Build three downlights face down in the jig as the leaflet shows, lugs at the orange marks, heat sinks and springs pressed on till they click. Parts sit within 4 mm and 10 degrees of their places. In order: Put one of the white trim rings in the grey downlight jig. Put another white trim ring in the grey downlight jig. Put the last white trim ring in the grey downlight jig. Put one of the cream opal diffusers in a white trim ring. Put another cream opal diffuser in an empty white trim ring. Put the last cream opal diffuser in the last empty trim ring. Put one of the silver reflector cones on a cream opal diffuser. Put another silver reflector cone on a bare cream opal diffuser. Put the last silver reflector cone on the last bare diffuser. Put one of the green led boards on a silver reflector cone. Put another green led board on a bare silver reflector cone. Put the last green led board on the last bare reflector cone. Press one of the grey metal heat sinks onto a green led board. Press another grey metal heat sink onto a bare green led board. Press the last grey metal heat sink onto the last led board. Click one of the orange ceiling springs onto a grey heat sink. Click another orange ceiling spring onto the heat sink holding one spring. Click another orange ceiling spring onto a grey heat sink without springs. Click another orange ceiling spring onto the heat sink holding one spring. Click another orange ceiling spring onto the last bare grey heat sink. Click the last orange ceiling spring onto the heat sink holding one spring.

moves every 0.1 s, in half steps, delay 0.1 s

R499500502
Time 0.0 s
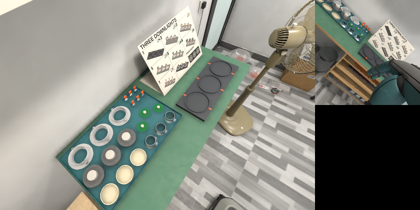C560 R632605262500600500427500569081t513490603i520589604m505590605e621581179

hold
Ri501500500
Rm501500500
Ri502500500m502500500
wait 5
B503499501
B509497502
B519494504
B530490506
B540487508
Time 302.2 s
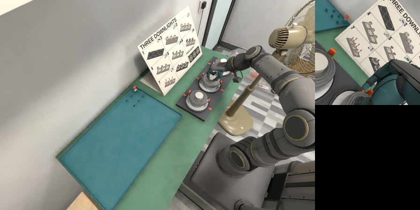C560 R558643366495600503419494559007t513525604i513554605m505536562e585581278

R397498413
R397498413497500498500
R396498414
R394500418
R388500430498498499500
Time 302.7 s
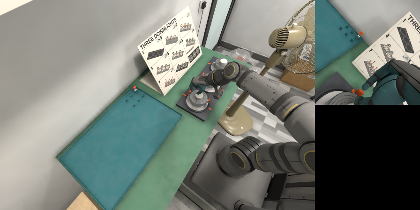C560 R536643347497600502419496558007t512525604i513554605m505536562e589583263

R381500445
R372500468498498499500
R369500492
R367500520497500501500
R371500542497500501500
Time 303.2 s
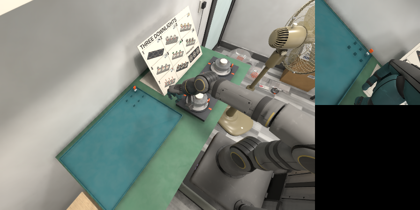C560 R509643338499600501418498558007t512525604i513554605m505536562e585582266

R377500562
R384500574498500499500
R387502581
R390502583
R390506586
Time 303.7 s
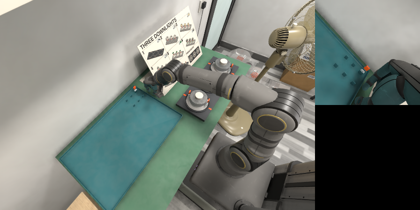C560 R483643351500600499418500558007t512525604i513554605m505536562e570582290

R394512583
R404522576
R420528562
R449532545
R472530527
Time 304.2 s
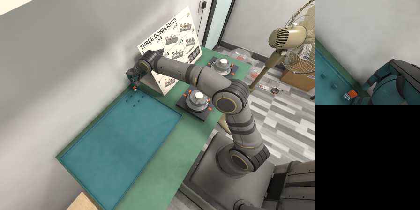C560 R462646366500600499418500558007t512525604i513554605m505536562e552595310

R490520515
hold
R501502503
hold
hold
hold
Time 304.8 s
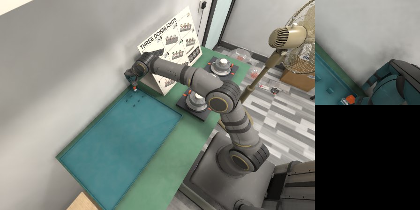C560 R460649369499600500418500558007t512525604i513554605m505536562e548600312

hold
hold
R503498502
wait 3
R499512502
R499524502
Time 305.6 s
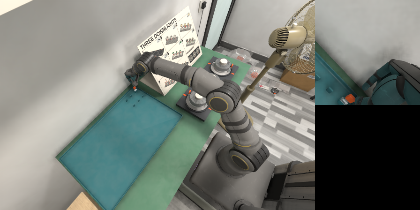C560 R460649369499600500418500558007t512525604i513554605m505536562e548599312

R499536502500502500500
R501536503
R501532503501502498500
R502524501
R500514500498502499500
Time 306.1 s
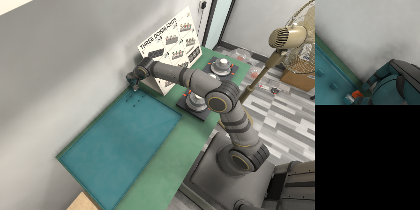C560 R460656369500600500419500559007t512525604i513554605m505536562e548600313

hold
hold
hold
Rt500502500i500497500
Rt500504500i500495500
Rt500504500i500495500
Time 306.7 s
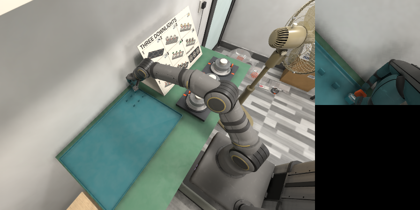C560 R460658369500600499419501559007t512525604i513553605m505536562e547601313

R500498500t500504500i501494500
Rt500504500i501494500
Rt500504500i501494500
Rt500502500
Rt501503499i501495498
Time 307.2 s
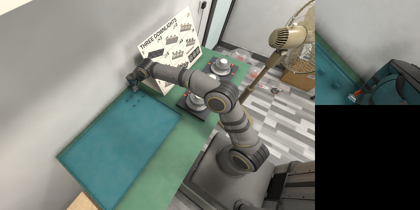C560 R460657369500600499419501559000t513530605i514546606m505536562e547601313

Rt501507497i501491496m500500498
Rt502511496i502489495m500500497
Rt501511496
Rt501512496m500500497
R502498501t501511496m500500497
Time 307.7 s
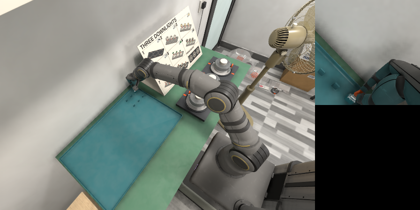C560 R460657369500600499419501559000t513531604i514544605m505536559e547601313

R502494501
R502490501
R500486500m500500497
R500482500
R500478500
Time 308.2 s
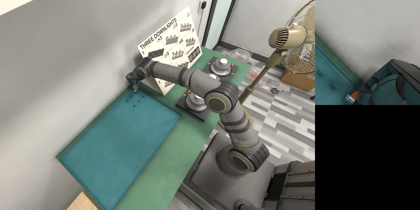C560 R460656369500600500420500559000t513533603i515543605m505536555e547601313

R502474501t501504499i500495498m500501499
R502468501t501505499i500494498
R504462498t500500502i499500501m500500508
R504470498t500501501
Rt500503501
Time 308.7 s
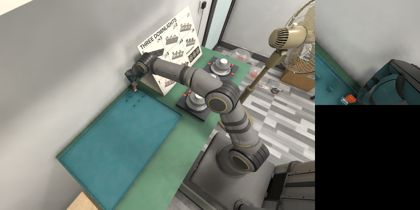C560 R460650369500600499420500559000t512533604i514542605m505537555e548600312

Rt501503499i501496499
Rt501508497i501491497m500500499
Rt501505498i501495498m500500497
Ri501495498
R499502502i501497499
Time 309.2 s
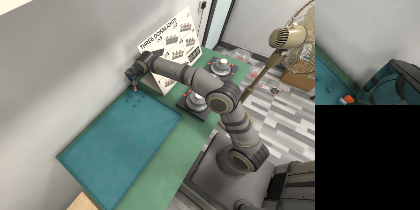C560 R461648369500600499419500559000t512534604i514542605m505536561e548599312

R498506503t501500499i500503500m500500501
R498508503502500501500t501494500i499510501m500500503
R498506503t501492500i498514501
hold
Ri499508499m500500501
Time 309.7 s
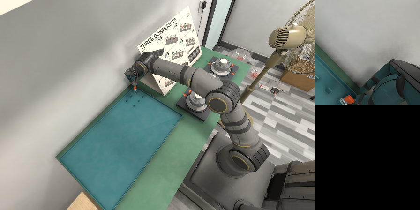C560 R460649369500600500419500559003t513527605i514549607m505536562e548600312

hold
hold
R503512499500498500500
R504522498500496500500
R506534499498494499500
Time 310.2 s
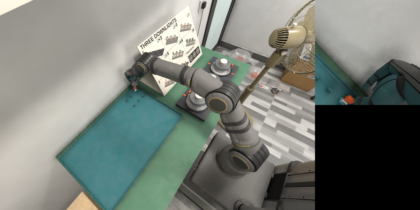C560 R460651369500600500419500559008t513525605i513554605m505536562e548600312

R504536498500494500500
R503532499
R501524498500496500500
hold
hold
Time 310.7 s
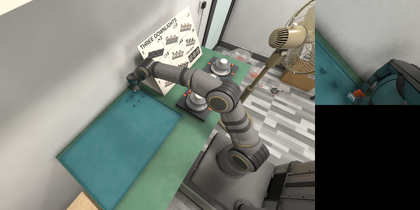C560 R461657369500600500417500556008t513525605i513554605m505536562e549600313

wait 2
Rt500506500i500496500
R499500502
Rt500506500i500495500
Rt500506500i501495500
R502500501t500505500i501495500
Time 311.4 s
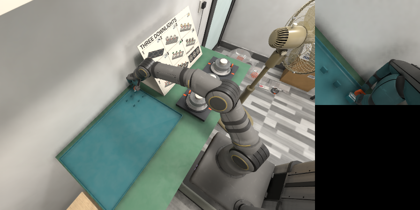C560 R461657369500600500417500556001t513530605i513551606m505536562e548600313

Rt500505500i501495500
Rt500503499i500497499
Rt500507497i501493497m500500499
Rt501511495i502489495m500500497
hold
